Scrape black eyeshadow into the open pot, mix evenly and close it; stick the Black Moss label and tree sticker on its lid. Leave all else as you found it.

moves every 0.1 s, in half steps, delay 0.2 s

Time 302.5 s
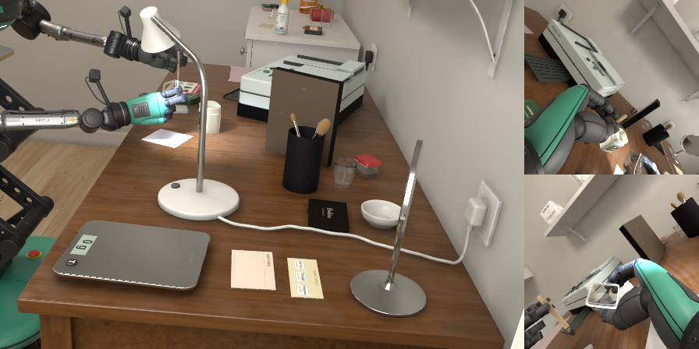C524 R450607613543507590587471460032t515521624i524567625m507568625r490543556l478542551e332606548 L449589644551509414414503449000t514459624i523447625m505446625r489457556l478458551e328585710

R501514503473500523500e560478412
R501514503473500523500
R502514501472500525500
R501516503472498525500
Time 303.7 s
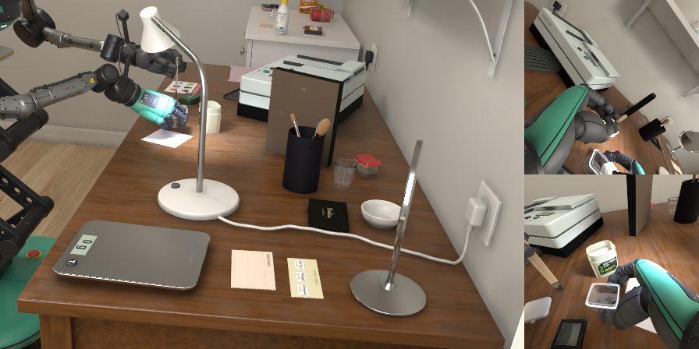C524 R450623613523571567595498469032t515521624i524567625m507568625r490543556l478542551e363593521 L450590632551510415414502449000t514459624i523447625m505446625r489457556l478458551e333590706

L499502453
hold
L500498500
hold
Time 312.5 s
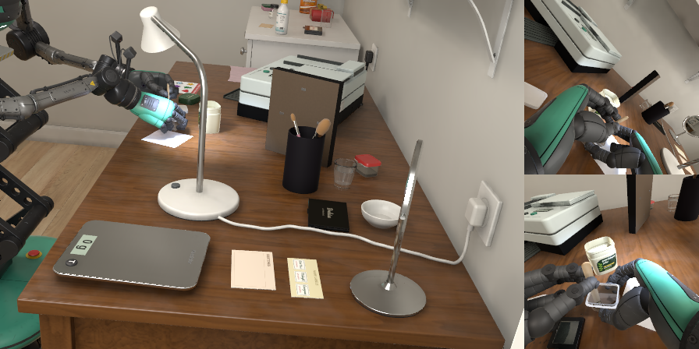C524 R450626613523571567595499469032t515521624i524567625m507568625r490543556l478542551e363593521 L447604616548513414413499451000t514459624i523448625m506446625r489457556l478458551e332598693

L502500497498500499500
L507500500499500497500t502483493i498506497
L509502501499500497500
L507502495498500496500
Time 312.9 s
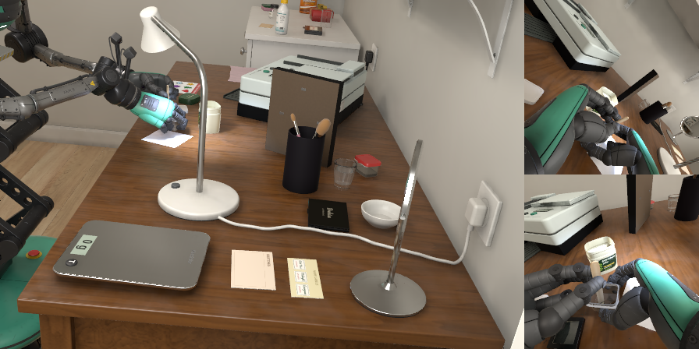C524 R450625613523571567595499469032t515521624i524567625m507568625r490543556l478542551e363593521 L447604615548511413413498451000t514459624i523448625m506446625r489457556l478458551e332599691

L502500489497500498500
L495500488496500502500
L491500492
L492500502501500503500e501494514
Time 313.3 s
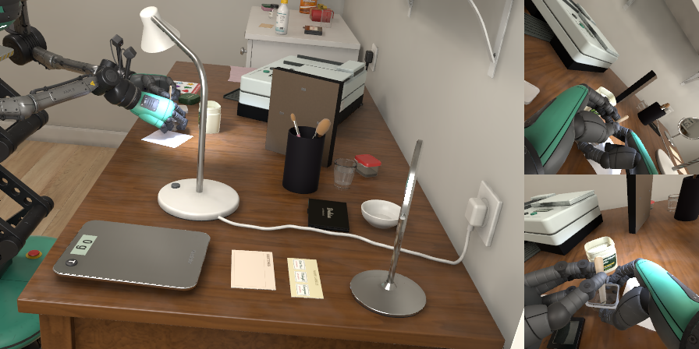C524 R450625613523571567595499469032t515521624i524567625m507568625r490543556l478542551e363593521 L448604614549509413413499451000t514459624i523447625m506446625r489457556l478458551e331600687

L495500509e505490524
L500500512502500501500e506494517
L506500510503500499500e505498507
L510500503502500497500
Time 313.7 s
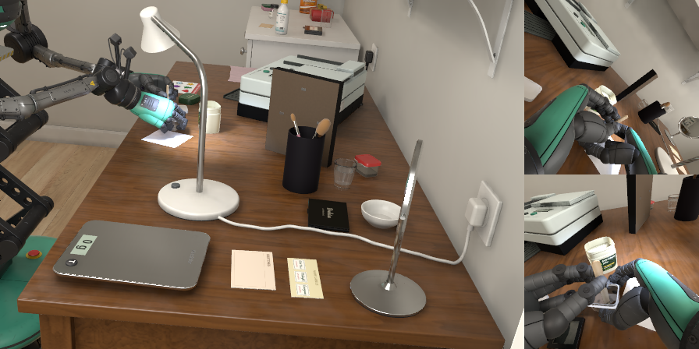C524 R450625613523571567595499469032t515521624i524567625m507568625r490543556l478542551e363593521 L447604614548510413413497451000t514458624i523447625m506446625r489457556l478458551e332599690

L509502496499500497500
L503502490498500499500
L499502490497500501500
L492500493496500502500
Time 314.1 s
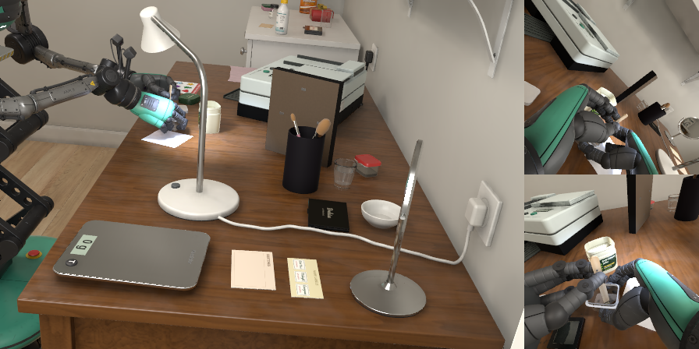C524 R450625613523571567595499469032t515521624i524567625m507568625r490543556l478542551e363594521 L448604614548510413413499451000t515458624i523446625m506446625r489457556l478458551e332600689

L488500500500500504500
L494500503
L501500505503500499500
L509500501499500497500
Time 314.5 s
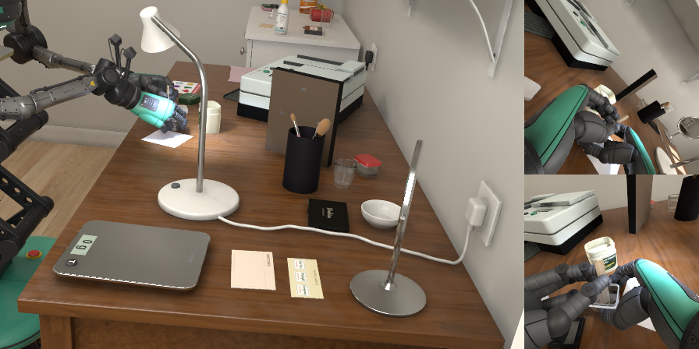C524 R450625613523571567595499469032t515521624i524567625m507568625r490543556l478542551e363594521 L447604613548510413413497451000t515458624i523447625m506446625r489457556l478458551e331600689

L514498496498500496500
L515498495499500495500
L514500496499500495500
L510502494498500496500
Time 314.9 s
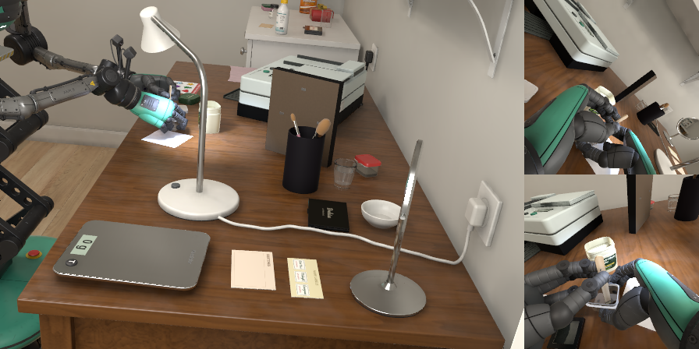C524 R450625613523571567595499469032t515521624i524567625m507568625r490543556l478542551e363594521 L449604613548508413413498451000t515458624i523447625m506446625r489457556l478458551e332600688

L505502496
L495502497499500502500
L488502500500500504500
L486500501501500505500
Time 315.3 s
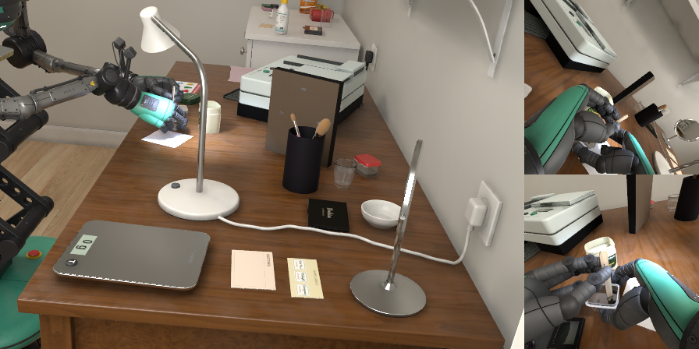C524 R450625613523571567595499469032t515521624i524567625m507568625r490543556l478542551e363594521 L450604612548506413413500451000t515458624i523446625m506446625r489457556l478458551e332602684

L486500504501500505500
L494500506502500501500t501484494i499507498m499510495
L503500506
L504500509503500499500
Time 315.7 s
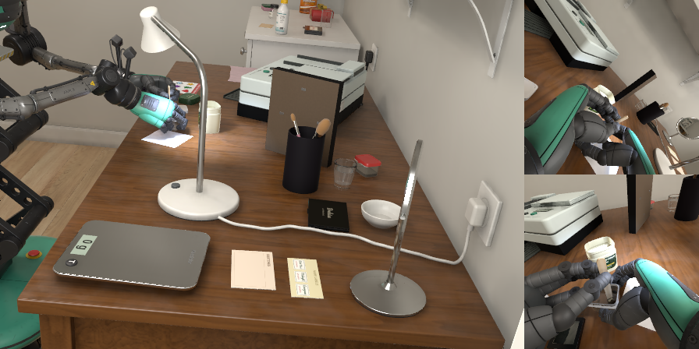C524 R450625613523571567595499469032t515521624i524567625m507568625r490543556l478542551e363594521 L448604613548508413413497451000t514458624i523447625m506445625r489457556l478458551e332600687

L500500512504500500500
L495500509503500502500
L489500503502500504500
L491500495498500503500
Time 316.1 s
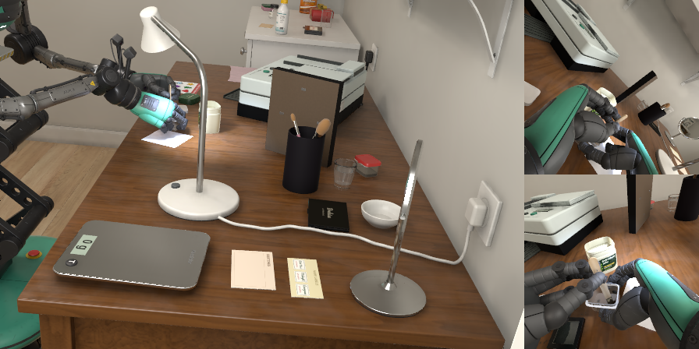C524 R450625613523571567595499469032t515521624i524567625m507568625r490543556l478542551e363594521 L448604615548510413413499451000t514459624i523447625m506446625r489457556l478458551e332600689

L497502489
L502502489496500500500
L507502492497500498500
L509500501499500497500
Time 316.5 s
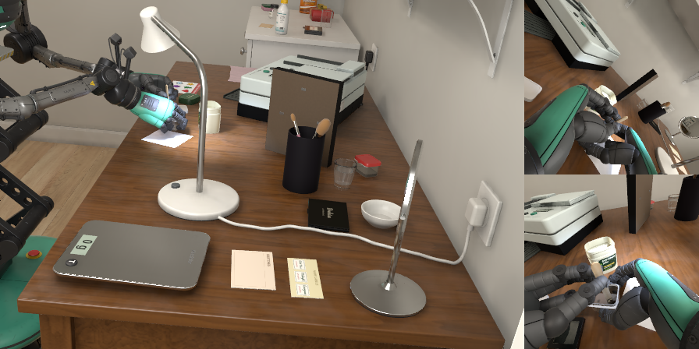C524 R450625613523571567595499469032t515521624i524567625m507568625r490543556l478542551e363594521 L447604613548510413413497451000t514459624i523448625m506446625r489457556l478458551e331599689

L508500509504500498500
L502500513504500500500
L495500509503500502500
L492500502
